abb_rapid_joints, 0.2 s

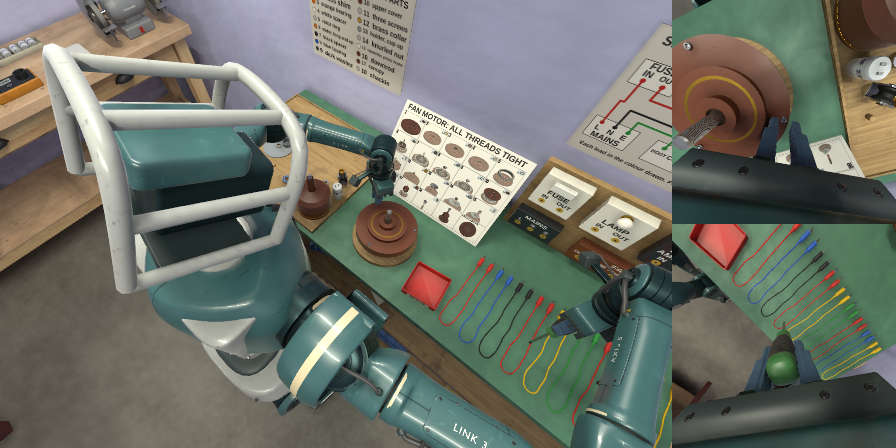R joints 118 83 -111 92 -86 97 -54, 401 -508 271, 0 0 -100, 89 -46 0, 29. L joints 78 15 -92 79 -100 83 -148, 494 33 113, 0 0 -100, 53 84 0, 17. Torso joints 448. Base. Camera -10 -288 928, 36 37 -85, 67 -74 -3
T_ROB_R: MoveAbsJ [117.7,82.9,-110.7,92.0,-86.3,96.8,-54.0], vmax, fine, tool0;
T_ROB_R: g_MoveTo 28.9;
T_ROB_L: MoveAbsJ [78.5,15.4,-92.1,78.8,-99.7,83.0,-148.1], vmax, fine, tool0;
T_ROB_L: g_MoveTo 16.7;
Set_torso [448.0];
Set_base [0.0,0.0,0.0];

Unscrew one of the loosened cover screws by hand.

T_ROB_R: MoveAbsJ [117.7,82.8,-110.7,92.1,-86.3,96.8,-54.0], vmax, fine, tool0;
T_ROB_R: g_MoveTo 0.4;
T_ROB_L: MoveAbsJ [77.9,14.9,-92.4,77.9,-100.2,82.3,-148.5], vmax, fine, tool0;
